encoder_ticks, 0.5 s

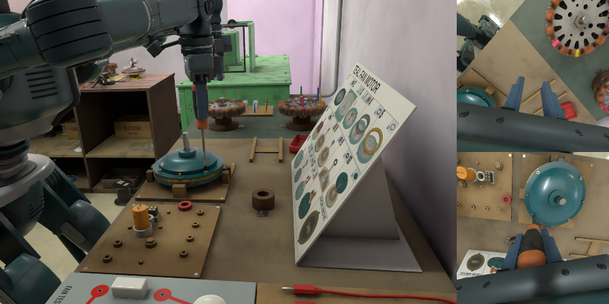R joints 103 14 -90 89 -77 94 -125, 442 -3 187, -1 0 -100, -34 94 0, 29. L joints 98 71 -80 108 98 -105 -16, 407 349 196, 0 0 -100, 82 58 0, 30. Torso joints 335. Base. Camera 616 -747 386, -15 92 -36, 99 14 -5
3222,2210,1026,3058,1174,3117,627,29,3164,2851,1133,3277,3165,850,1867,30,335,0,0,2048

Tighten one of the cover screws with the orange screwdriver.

3254,2212,982,3061,1206,3080,1092,0,3165,2850,1133,3275,3166,848,1866,30,334,0,0,2048
